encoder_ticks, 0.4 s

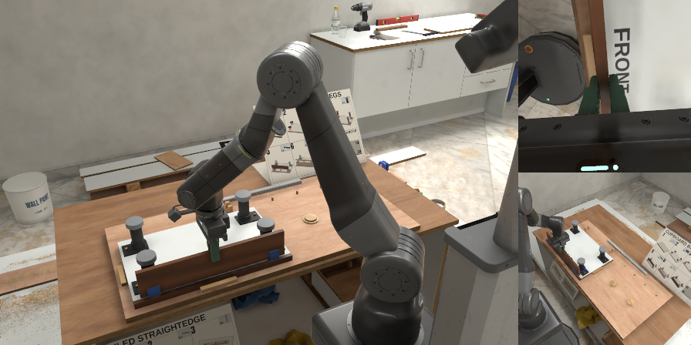R joints -47 36 97 0 46 136, 410 279 926, 0 0 -100, 100 1 0, 12. Torso joints 479. Base. Camera -508 520 1671, 81 -33 -48, -39 -92 -3
1516,2463,3154,2051,2574,3598,12,479,0,0,2048

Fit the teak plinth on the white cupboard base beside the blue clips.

1517,2464,3153,2050,2574,3597,34,479,0,0,2048
